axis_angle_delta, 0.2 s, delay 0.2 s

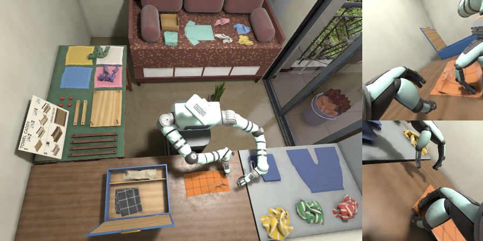R 416 229 13, 2 0 -100, 100 10 2, 23, tips 13 21 105, 18 57 105, 3 57 105. L 506 306 66, 4 -58 -81, -67 59 -46, 44, tips 13 -11 105, 18 -68 105, 3 -68 105. Base. Camera 722 -301 1580, -44 13 -89, 11 99 9

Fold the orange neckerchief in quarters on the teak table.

right position: 0.2 0.0 -0.1; rotation: -0.22 0.97 0.05 0.2; gripper: 1.1; thumb: 0.0 0.7 0.0; index: 0.0 -0.6 0.0; middle: 0.0 -0.7 0.0
left position: 0.0 0.0 0.0; rotation: 0.75 -0.55 -0.36 0.1; gripper: 4.4; thumb: 0.0 0.0 0.0; index: 0.0 0.0 0.1; middle: 0.0 0.0 0.0
